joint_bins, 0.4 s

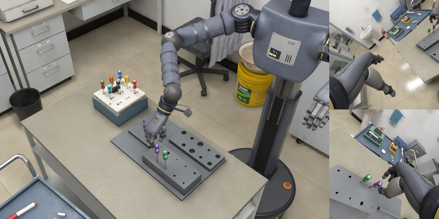R joints 70 43 -80 84 45 -62 58, 662 -247 1042, 0 0 -100, 99 -14 0, 15, tips 15 26 124, 16 68 126, 6 44 74, -10 40 66, -21 39 60. L joints 109 68 -75 122 88 -87 44, 458 256 1341, 0 0 -100, -98 19 0, 96, tips 15 12 123, 21 -106 124, 4 -106 125, -13 -107 122, -28 -104 102. Torso joints 853. Base. Camera 1413 362 2143, -58 -44 -69, -60 80 0

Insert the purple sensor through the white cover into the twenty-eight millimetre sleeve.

120 125 127 123 121 135 131 30 128 130 128 128 123 127 128 128 128 128 128 128 128 128 128 128 128 128 128 128 128 128 255 128 128 128 128 128 128 128 128 128 128 128 128 128 128 128 128 128 128 128
